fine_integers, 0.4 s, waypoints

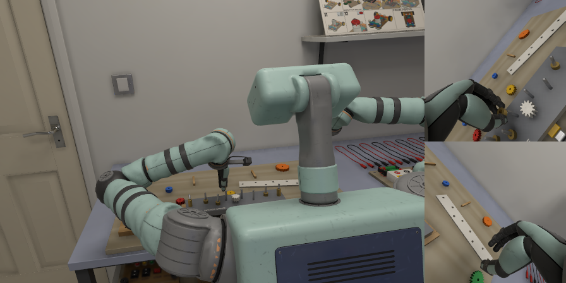R 498 -195 990, 0 0 -100, 100 -1 0, 24, tips 13 21 104, 20 58 105, 6 58 105. L 479 112 932, 0 0 -100, -99 11 0, 7, tips 13 -28 105, 21 -48 106, 5 -46 105. Base. Camera -299 228 1382, 93 -11 -36, -14 -99 -6
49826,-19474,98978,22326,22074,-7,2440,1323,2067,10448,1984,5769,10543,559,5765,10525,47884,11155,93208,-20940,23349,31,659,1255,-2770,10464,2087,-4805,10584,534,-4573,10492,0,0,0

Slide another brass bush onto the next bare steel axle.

49783,-19481,99008,22308,22062,27,2431,1312,2041,10448,1975,5804,10536,560,5758,10529,47901,10759,92955,-21023,23450,-547,0,1462,-3657,10207,1892,-4114,10328,524,-4326,10382,-1,-11,-3
